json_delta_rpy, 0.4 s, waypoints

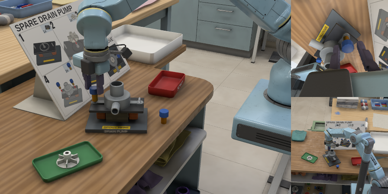R 499 432 110, 0 0 -100, 98 -19 0, 37. Camera -48 1151 547, 43 -78 -46, -87 -49 1

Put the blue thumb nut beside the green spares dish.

{"arm": {"position": {"x": 8.5, "y": 11.8, "z": -0.8}, "rotation": {"roll": 0.4, "pitch": 0.0, "yaw": -50.2}}}
